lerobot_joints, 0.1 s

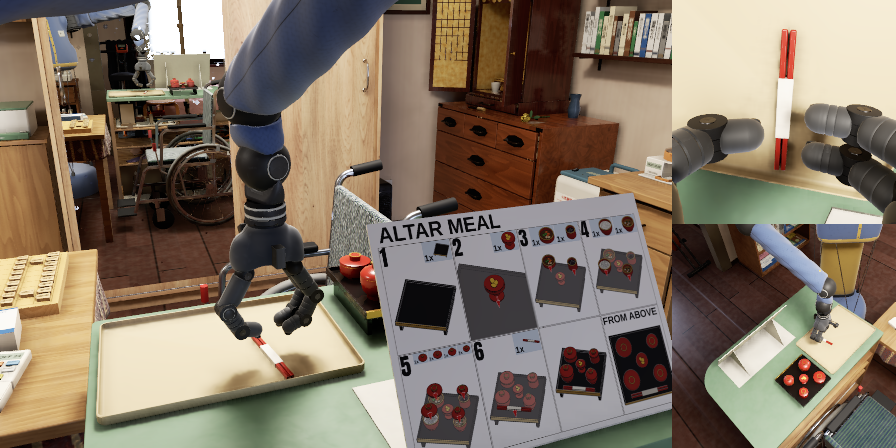R joints 106 29 -126 102 -60 8 -168, 768 -162 52, 0 0 -100, 86 -52 0, 27, tips 0 -26 159, 15 23 160, -15 24 160. Torso joints 691. Base. Camera 117 -639 502, 83 46 -33, 48 -87 0
{"j1.pos": 106.5, "j2.pos": 28.6, "j3.pos": -126.3, "j4.pos": 101.6, "j5.pos": -60.0, "j6.pos": 8.5, "j7.pos": -168.2, "grip.pos": 18, "thumb_x.pos": 0.0, "thumb_y.pos": -25.6, "thumb_z.pos": 159.0, "index_x.pos": 15.2, "index_y.pos": 23.3, "index_z.pos": 160.0, "middle_x.pos": -15.2, "middle_y.pos": 24.1, "middle_z.pos": 160.2, "t1.pos": 691.4, "forward.pos": 0.0, "left.pos": 0.0, "turn_left.pos": 0.0}

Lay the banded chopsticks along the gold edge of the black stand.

{"j1.pos": 105.9, "j2.pos": 28.5, "j3.pos": -126.4, "j4.pos": 101.4, "j5.pos": -59.6, "j6.pos": 8.0, "j7.pos": -168.3, "grip.pos": 17, "thumb_x.pos": 0.0, "thumb_y.pos": -25.5, "thumb_z.pos": 159.0, "index_x.pos": 15.2, "index_y.pos": 22.8, "index_z.pos": 160.1, "middle_x.pos": -15.2, "middle_y.pos": 24.1, "middle_z.pos": 160.1, "t1.pos": 691.3, "forward.pos": 0.0, "left.pos": 0.0, "turn_left.pos": 0.0}
